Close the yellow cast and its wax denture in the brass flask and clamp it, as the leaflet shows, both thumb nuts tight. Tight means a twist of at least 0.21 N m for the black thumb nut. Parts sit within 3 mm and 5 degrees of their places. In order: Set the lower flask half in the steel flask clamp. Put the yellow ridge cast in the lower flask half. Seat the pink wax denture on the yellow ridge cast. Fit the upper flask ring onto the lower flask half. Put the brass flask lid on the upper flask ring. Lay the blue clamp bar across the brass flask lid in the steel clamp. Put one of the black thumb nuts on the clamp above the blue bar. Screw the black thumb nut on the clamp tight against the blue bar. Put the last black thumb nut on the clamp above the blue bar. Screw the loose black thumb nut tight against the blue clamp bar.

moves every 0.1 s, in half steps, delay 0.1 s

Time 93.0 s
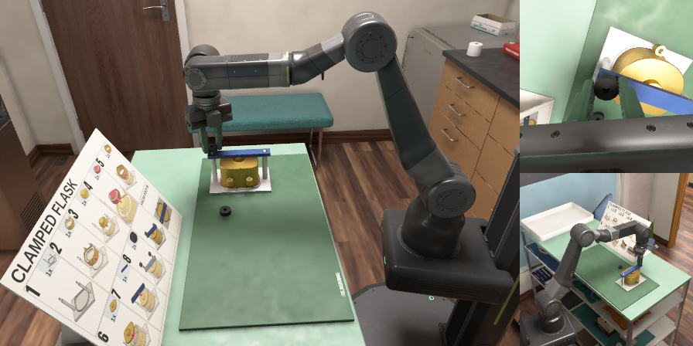C534 R467634472500600500597500526028e555558450

R503500500500616500500
R503500500500618500500
R503500500500618500500
R503500500500618500500
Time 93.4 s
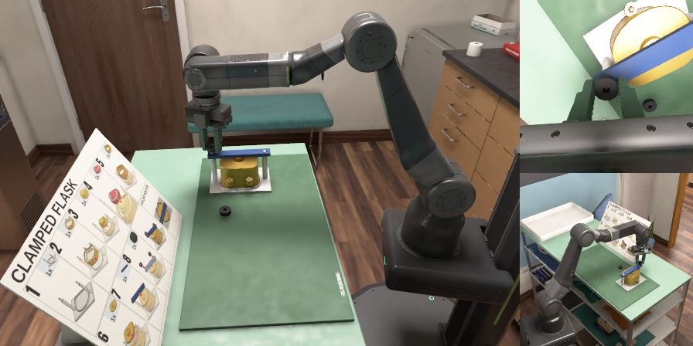C534 R467634472500600500574500433028e555558450

R503500500500618500500
R503500500500618500500
R503500500500616500500
R503500500500616500500
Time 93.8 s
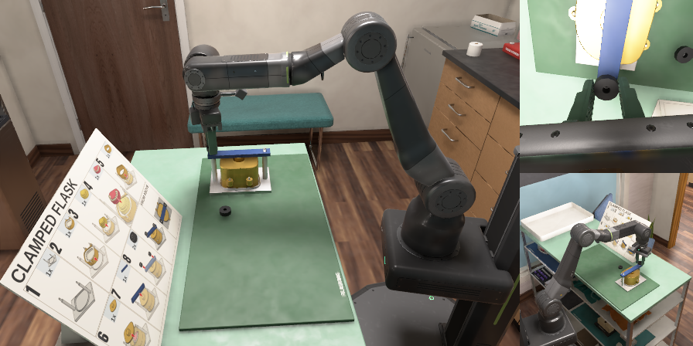C534 R467634472500600500494500400028e555558450

R503502500500618500500
R503502500500618500500
R503502500500618500500
R503502500500618500500
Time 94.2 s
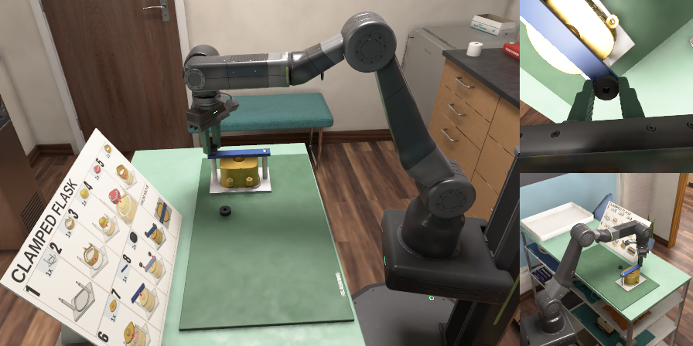C534 R467634472500600500418500442028e555558450

R502502499500618500500
R502502499501618502500
R502502499501616502500
R502502499498616501500
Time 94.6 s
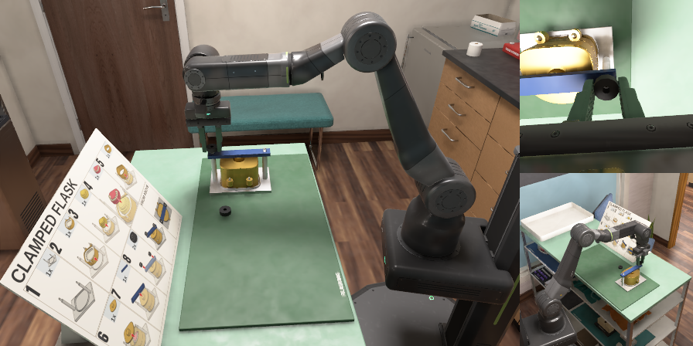C534 R467634472500600500401500517028e555558450

R502502499498618501500
R502502499501616502500
R502502499501604502500
R502502499500584500510
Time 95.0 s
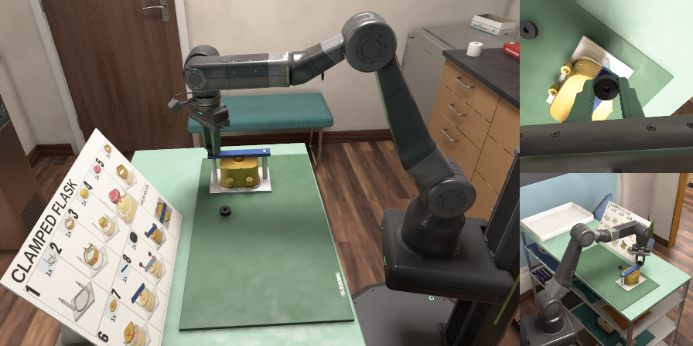C534 R467634472500600500457500590028e555558450

R502502499500548500500
R502502499501516502500
hold
R502500499500500500500
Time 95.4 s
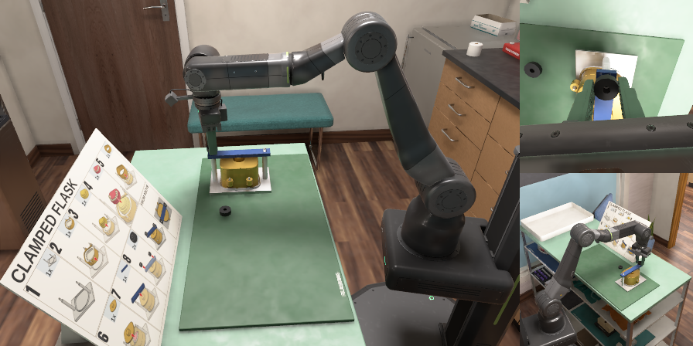C534 R467635472500600500478500598038e555558450

hold
R501498502500492500500
R501498502500450500500
R503498500500406500500
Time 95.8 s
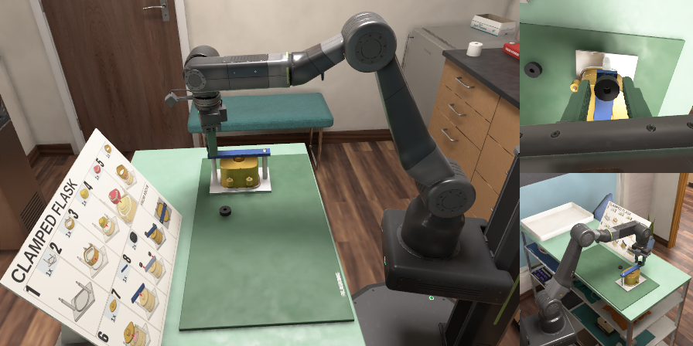C534 R467635472500600500463500593038e555558450

R502498499500386500500
R502498499500382500500
R503500500500382500500
R503498500500382500500
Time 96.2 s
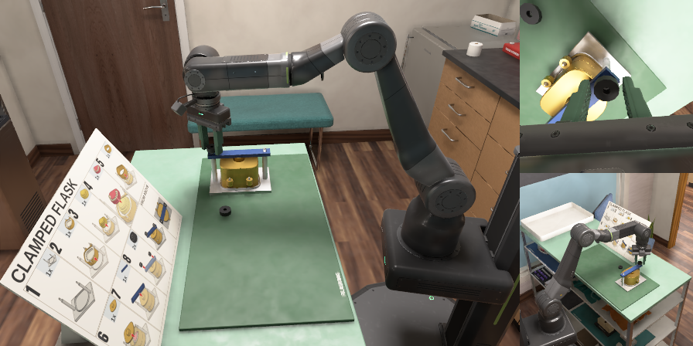C534 R467635472500600500405500530038e555558450

R501498502500382500500
R500498500500384500500
R502500499500384500500
R502498499500382500500
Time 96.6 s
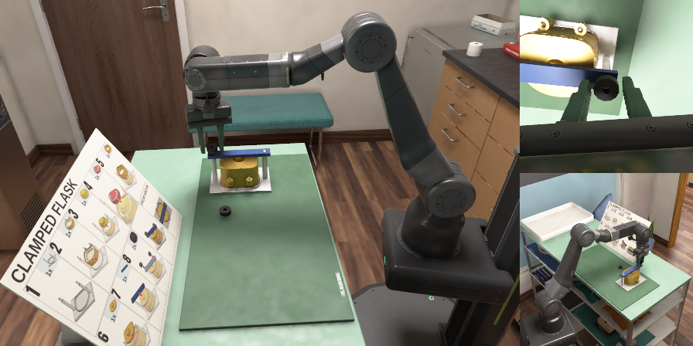C534 R467635472500600500416500445038e555558450

R503498500500382500500
R503498500500384500500
R503498500500384500500
R503498500500382500500
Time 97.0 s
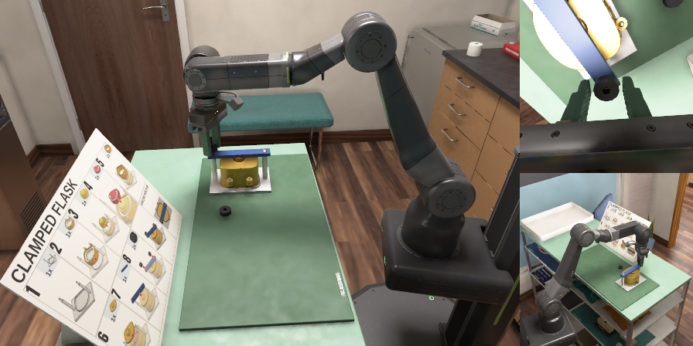C534 R467635472500600500479500402038e555558450

R503500500500382500500
R502500499500382500500
R502498499502382499500
R502498499501384502500
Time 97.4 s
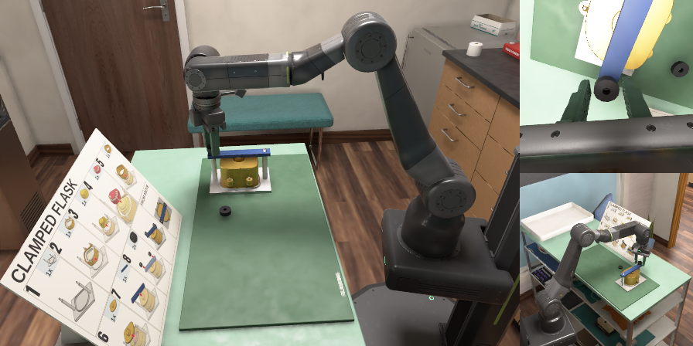C534 R467635472500600500564500423038e555558450

R503498500500384500500
R501498502500382500500
R500500500500382500500
R503500500501386502500
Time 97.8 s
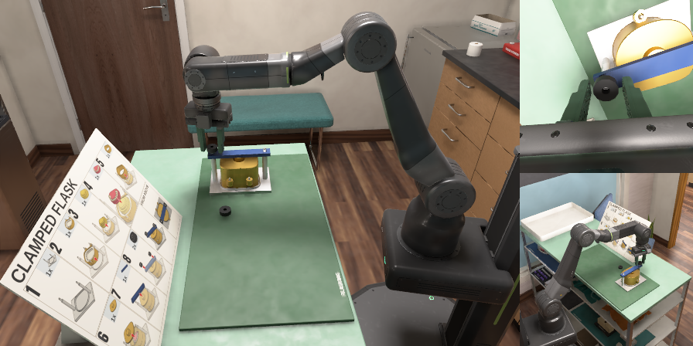C534 R467635472500600500599500512038e555558450

R503498500501398502500
R502496499500414500462
R502498499500450500500
R503500500500484500500
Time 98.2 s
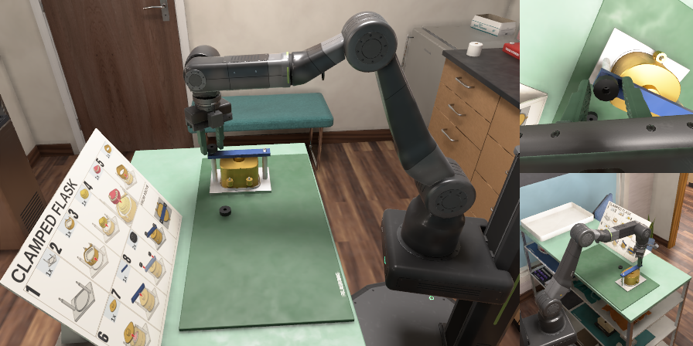C534 R467635472500600500574500567030e555558450

hold
R503498500500508500500
R503498500500550500500
R503498500500594500500
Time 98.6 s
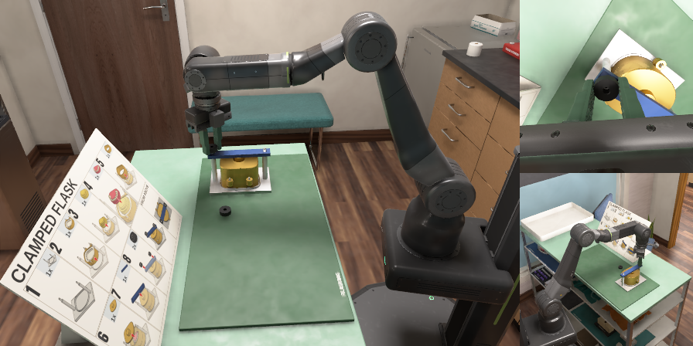C534 R467635472500600500583500556028e555558450

R503498500500614500500
R503498500500618500500
R503498500500618500500
R503498500500618500500
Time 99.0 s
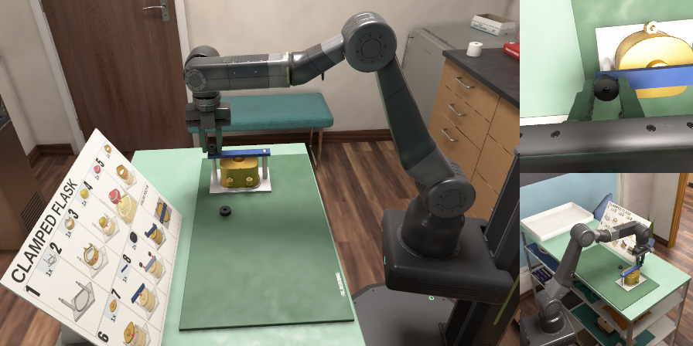C534 R467635472500600500596500471028e555558450

R503498500500618500500
R503498500500616500500
R503498500498616501500
R503498500498618501500
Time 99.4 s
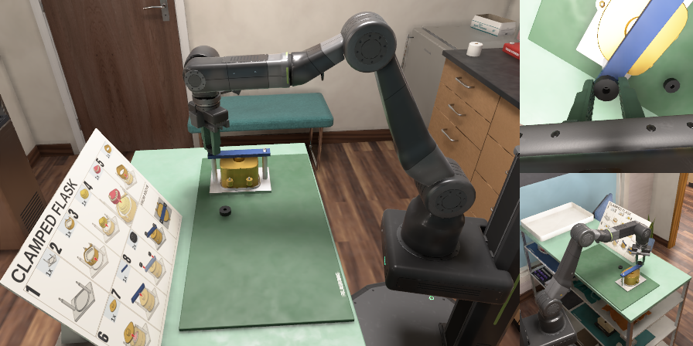C534 R467635472500600500538500407028e555558450

R503498500500618500500
R503498500500618500500
R503498500500618500500
R503498500500618500500
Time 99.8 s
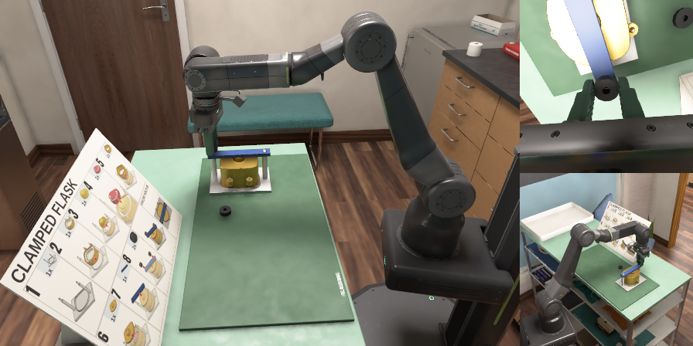C534 R467635472500600500461500408028e555558450

R503498500500616500500
R503498500500616500500
R502498499500618500500
R502498499501618502500
